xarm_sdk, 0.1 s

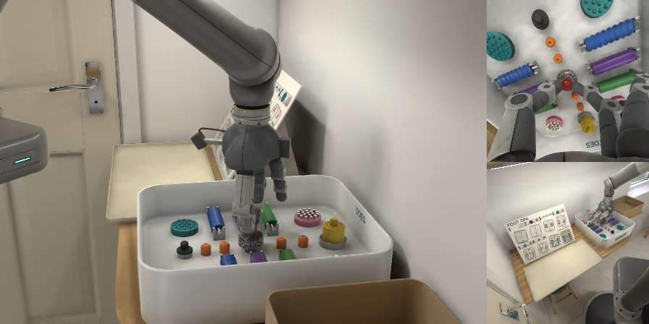R 595 240 97, -1 1 -100, -34 94 2, 16, tips 0 -22 176, 30 116 165, 0 17 178, -30 110 168. Base. Camera 1130 -534 539, -55 77 -34, 81 58 0
arm.set_servo_cartesian([594.7, 240.2, 97.0, 179.0, -0.2, -160.0])
arm.set_gripper_position(87)
arm.move_thumb(0.0, -21.9, 176.0)
arm.move_index(30.3, 115.5, 164.9)
arm.move_middle(0.0, 16.9, 177.9)
arm.move_ring(-30.3, 109.7, 168.0)
base.move(0.0, 0.0, 0.0)

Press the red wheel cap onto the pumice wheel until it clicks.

arm.set_servo_cartesian([595.4, 240.3, 93.7, 179.0, -0.2, -159.9])
arm.set_gripper_position(0)
arm.move_thumb(0.0, -17.0, 174.6)
arm.move_index(30.3, 116.0, 164.6)
arm.move_middle(0.0, 10.0, 175.3)
arm.move_ring(-30.3, 109.0, 168.8)
